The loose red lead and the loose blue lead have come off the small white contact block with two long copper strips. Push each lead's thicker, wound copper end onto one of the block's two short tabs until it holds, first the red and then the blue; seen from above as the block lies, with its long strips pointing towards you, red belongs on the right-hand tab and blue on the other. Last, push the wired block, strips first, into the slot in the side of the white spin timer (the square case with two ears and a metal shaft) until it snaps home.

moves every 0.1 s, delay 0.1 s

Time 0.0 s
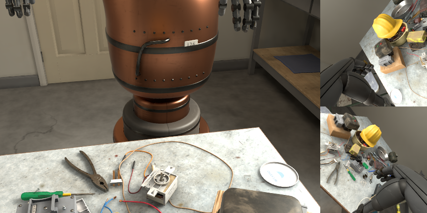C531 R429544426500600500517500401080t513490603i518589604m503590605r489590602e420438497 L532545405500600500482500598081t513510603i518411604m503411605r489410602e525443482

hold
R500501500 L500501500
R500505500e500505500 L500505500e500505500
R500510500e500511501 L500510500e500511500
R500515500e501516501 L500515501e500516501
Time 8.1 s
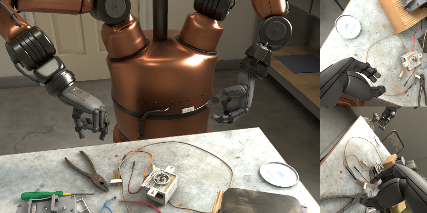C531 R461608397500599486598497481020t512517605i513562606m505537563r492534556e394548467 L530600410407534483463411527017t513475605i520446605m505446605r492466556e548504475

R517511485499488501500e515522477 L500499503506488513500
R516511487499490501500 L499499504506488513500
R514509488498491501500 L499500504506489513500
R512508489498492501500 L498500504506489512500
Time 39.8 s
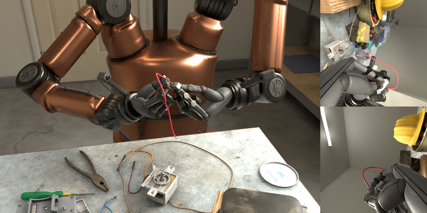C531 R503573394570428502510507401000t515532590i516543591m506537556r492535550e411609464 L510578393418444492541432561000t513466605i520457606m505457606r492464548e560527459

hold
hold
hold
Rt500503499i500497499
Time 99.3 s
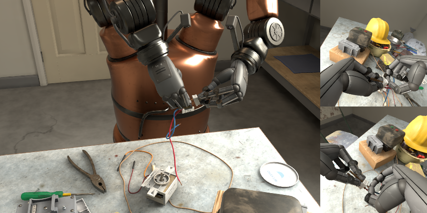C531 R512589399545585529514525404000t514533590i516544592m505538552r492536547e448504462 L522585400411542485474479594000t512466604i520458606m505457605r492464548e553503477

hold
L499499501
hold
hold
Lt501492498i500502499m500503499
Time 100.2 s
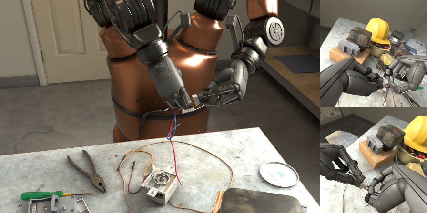C531 R513589399545584529514525404000t514533590i516544592m505538552r492536547e448504462 L522585400411542485474479594000t512466604i520459605m505457605r492464548e553502478

Lt501493498i500500499m499503499
hold
Lr500500501
Lt502492498
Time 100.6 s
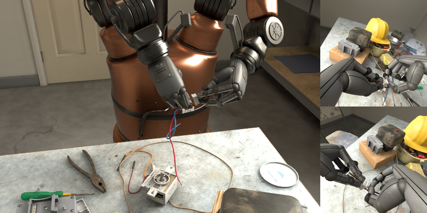C531 R513589399545585529514525404000t514533590i516544592m505538552r492536547e448504462 L522585400411542485474479594000t512467605i520459605m505457605r492464547e553502478

L501499500
L502499500500500499500
L502497499501501494500
L501496499502503489500
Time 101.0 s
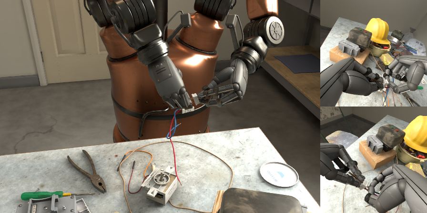C531 R513589399545584529514525404000t514533590i516544592m505538552r492536547e448504462 L522585400411542485474479594000t512467605i520459605m504457605r492464548e553502478

L499496499502503489500
L499497498502502491500
L499498498501501494500
L500499499
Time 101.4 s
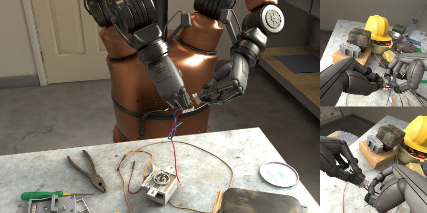C531 R513589399545585529514525404000t514533590i516544592m505538552r492536547e448504462 L522584400417555489475480595000t512467605i520459605m504457605r492464548e551500481

hold
hold
L500500501503500501500
L500501501505500502500
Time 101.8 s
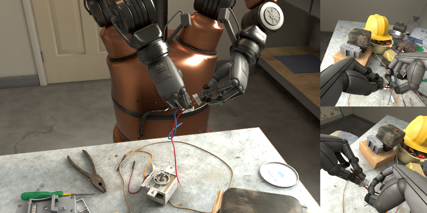C531 R513589399545585529514525404000t514533590i516544592m505538552r492536547e448504462 L522584399419557490474481595000t512467605i520458605m504457605r492464548e551500481

L500500500504500501500
hold
L499500500
L498501500
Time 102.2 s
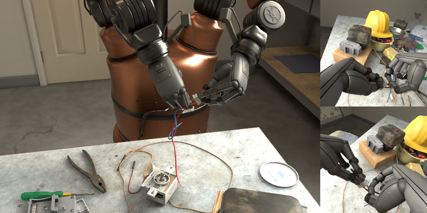C531 R513589399545585529514525404000t514533590i516544592m505538552r492536547e448504462 L522584400418557493475475594000t512467605i520458605m504457605r492464548e551500481

hold
hold
hold
hold
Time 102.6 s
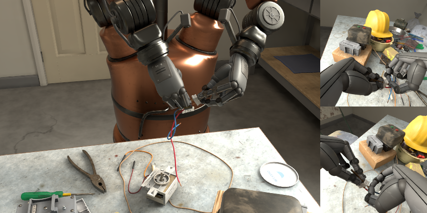C531 R512589399545585529514525404000t514533590i516544592m505538552r492536547e448504462 L522585400418557493475475594000t512467605i520458605m504457605r492464548e551500481

hold
hold
hold
L500499501
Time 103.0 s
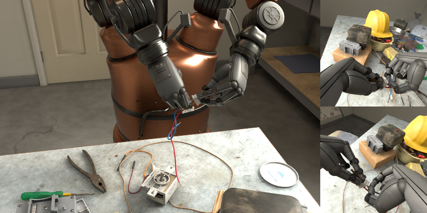C531 R512589399545585529514525404000t514533590i516544592m505538552r492536547e448504462 L522585400418557493475475594000t512467605i520458605m504457605r492464548e551500481

hold
hold
hold
hold
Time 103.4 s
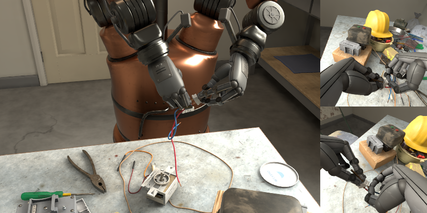C531 R513589399545585529514525404000t514533590i516544592m505538552r492536547e448504462 L522584400418557493475476594000t512467605i520458605m504457605r492464548e551500481

hold
hold
hold
hold
hold
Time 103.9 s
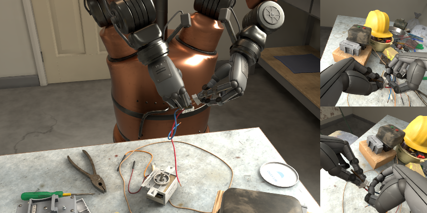C531 R513589399545585529514525404000t514533590i516544592m505538552r492536547e448504462 L522584400418557493475476594000t512466605i520458606m504457605r492464548e551500481

hold
L500499500
L501499500
hold
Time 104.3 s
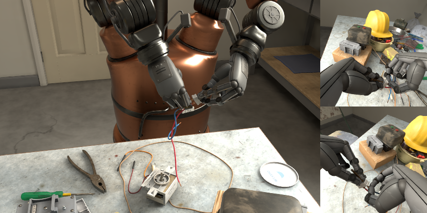C531 R513589399545585529514525404000t514533590i516544592m505538552r492536547e448504462 L522584400418557493475475594000t512466605i520458606m504457605r492464548e551500481

hold
hold
L500499501
hold
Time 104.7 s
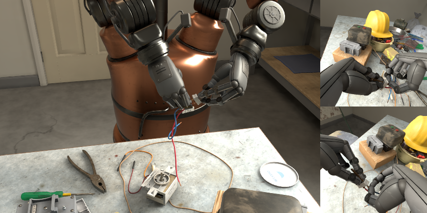C531 R513589399545585529514525404000t514533590i516544592m505538552r492536547e448504462 L522584400418557493475476594000t513466605i520458606m504457605r492464548e551500481

hold
hold
Lt501492497
hold
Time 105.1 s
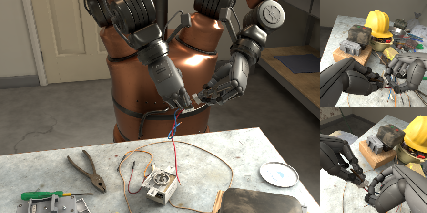C531 R513589399545585529514525404000t514533590i516544592m505538552r492536547e448504462 L522584400418557493475476594000t513466605i520458606m504457605r492464548e551500481

hold
L503499499
L505498499
hold
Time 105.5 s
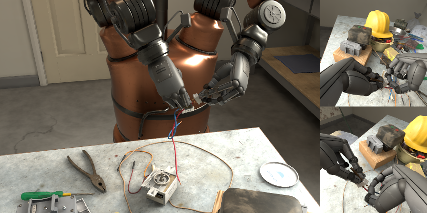C531 R513589399545585529514525404000t514533590i516544592m505538552r492536547e448504462 L523584400418557493475475594000t513466605i520457606m504457605r492464548e551500481

L500499499
hold
hold
hold
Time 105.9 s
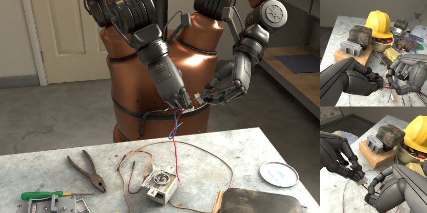C531 R513589399545585529514525404000t514533590i516544592m505538552r492536547e448504462 L523584399418557493475476594000t513466605i520457606m504457605r492464548e552500481

hold
hold
L499500501
L498501502
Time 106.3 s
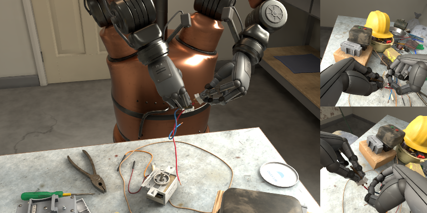C531 R513589399545585529514525404000t514533590i516544592m505538552r492536547e448504462 L523584399418557493475475594000t513466605i520457606m504457605r492464548e552500481

L497501502
L497500502
L498500501
hold
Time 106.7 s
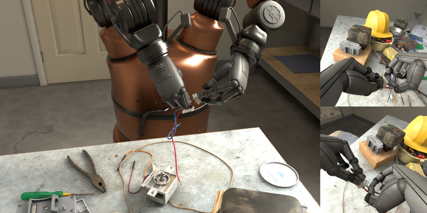C531 R513589399545585529514525404000t514533590i516544592m505538552r492536547e448504462 L522584400418557493475476594000t513466605i520457606m504457605r492464548e551500481

hold
hold
hold
hold
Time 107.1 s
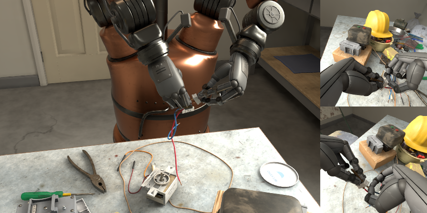C531 R513589399545585529514525404000t514533590i516544592m505538552r492536547e448504462 L522584400418557493475476594000t513466605i520457606m504457605r492464548e551500481

hold
Rt501505498i501494496
L499500500
hold
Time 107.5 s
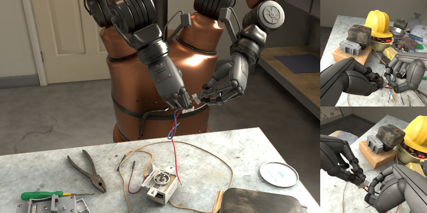C531 R513589399545585529514525404000t514533590i516544592m505538552r492536547e448504462 L522584400418557493475475594000t513466605i520457606m504457605r492464548e551500481

hold
hold
hold
hold
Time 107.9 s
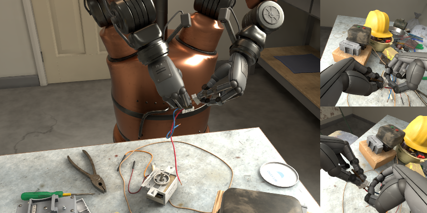C531 R513589399545585529514525404000t514533591i516544592m505538552r492536547e448504462 L522584400418557493475476594000t513466605i520457606m504457605r492464548e551500481

hold
L499500500
hold
hold
L500500500
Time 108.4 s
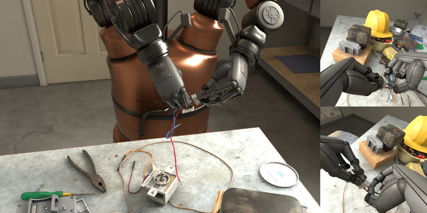C531 R513589399545585529514525404000t514533591i516544592m505538552r492536547e448504462 L522584400418557493475475594000t513466605i520457606m504457605r492464548e551500481

Lt500492497
hold
hold
hold
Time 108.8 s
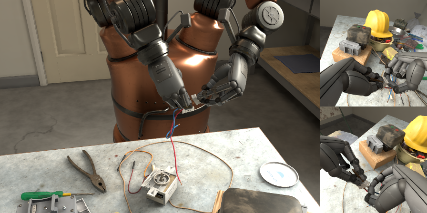C531 R513589399545585529514525404000t514533591i516544592m505538552r492536547e448504462 L522584400418557493475476594000t512466604i520458606m504457605r492464548e551500481

L499499500
hold
hold
hold
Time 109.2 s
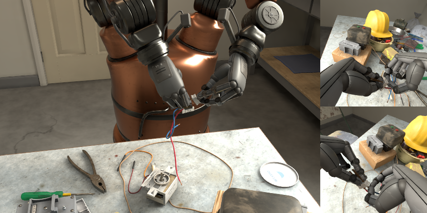C531 R512589399545585529514525404000t514533591i516544592m505538552r492536547e448504462 L521584400418557493475475594000t512466604i520458606m504457605r492464548e551500481

L499499500
hold
hold
hold
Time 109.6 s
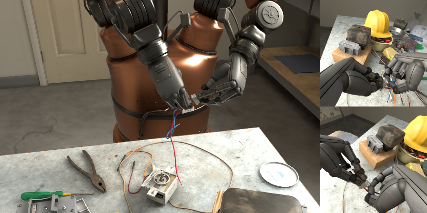C531 R512589399545585529514525404000t514533591i516544592m505538552r492536547e448504462 L521584400418557493475476594000t512466604i520458606m504457605r492464548e551500481

hold
L501500501
Rt502504499i501496497 L502500501
Rt502503499m500500501r500500501 L503500500
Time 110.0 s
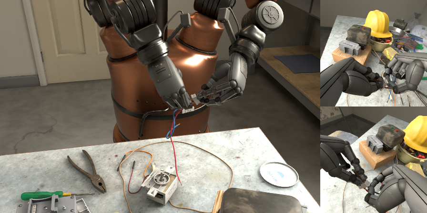C531 R513589399545584529514525404000t515533591i516544592m505538552r492536547e448504462 L522584400418557493475476594000t512466604i520458606m504457605r492464548e551500481

Rt501503499m500500502r500500502 L502501499
hold
Rt499504497i500497499m500500502 L499500500
Lt501493498m500504497
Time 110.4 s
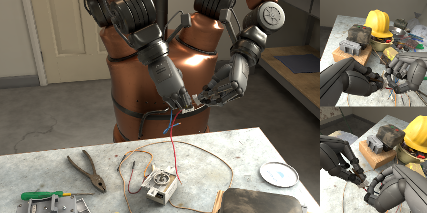C531 R513589399545585529514525404000t515533591i516543591m505538554r492536548e448504462 L522585399418557493475475594000t512466604i520458606m504457605r492464548e551500481

hold
Rt500504498
Rt500503499i500497499
Rm500500501r500499501
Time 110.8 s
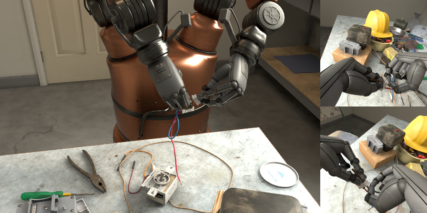C531 R513589399545585529514525404000t515533590i516544592m505537555r492536549e448504462 L522585399418557493475475594000t512466605i520458606m505457604r492464548e551500481

hold
hold
Ri501497498m500500501r500500501
hold
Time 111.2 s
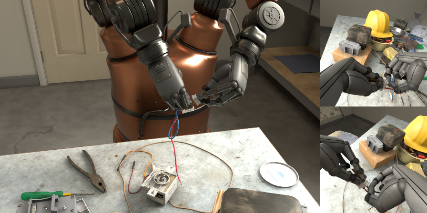C531 R513589399545585529514525404000t515533591i516544592m505537556r492535549e448504462 L522585400418557493475475594000t512466605i520458606m505457604r492464548e551500481

hold
hold
hold
hold
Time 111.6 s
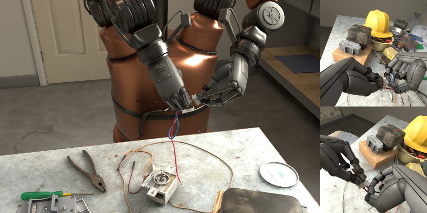C531 R513589399545585529514525404000t515533591i516544592m505537556r492535550e448504462 L522585400418557493475475594000t512466605i520458606m505457604r492464548e551500481

hold
L501499501
L502498501
L504498501
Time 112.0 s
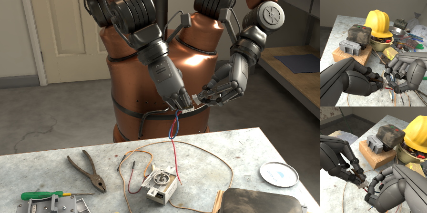C531 R513589399545585529514525404000t515533591i516544592m505537556r492535550e448504462 L522584400418557493475476594000t512466605i520458606m505457604r492464548e551500481

L505498501
L505498499t502492497m500503499
L504498497
hold
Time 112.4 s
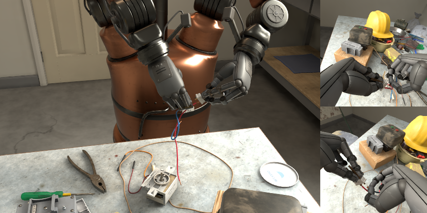C531 R513589399545585529514525404000t515533591i516544592m505537556r492535550e448504462 L524584399418557493475476594000t512466604i520457606m505457605r492464548e552500481

hold
hold
hold
hold
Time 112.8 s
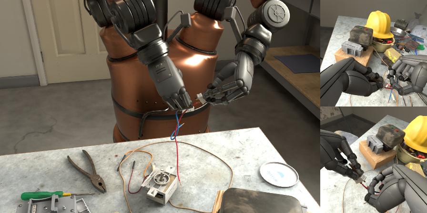C531 R513589399545585529514525404000t515533591i516544592m505537556r492535550e448504462 L524584399418557493475476594000t513466604i520457606m505457605r492464548e552500481

L499501501
L498502502
L497502502
L496502502
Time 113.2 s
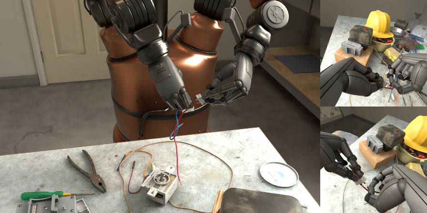C531 R513589399545585529514525404000t515533591i516544592m505537556r492535550e448504462 L524584399418557493475475594000t513466604i520457606m505457605r492464548e552500481

hold
hold
hold
hold
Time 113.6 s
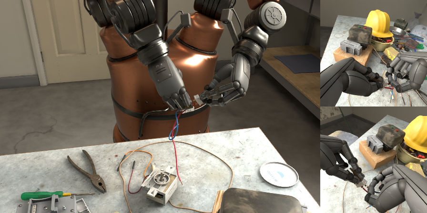C531 R513589399545585529514525404000t515533591i516544592m505537556r492535550e448504462 L523585400418557493475475594000t513466604i520457606m505457605r492464548e552500481

hold
hold
L500500499
hold
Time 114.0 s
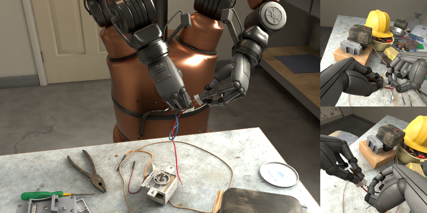C531 R513589399545585529514525404000t515533591i516544592m505537556r492535550e448504462 L523585400418557493475476594000t513466604i520457606m505457605r492464548e552500481

L499500500
L498500500
hold
hold
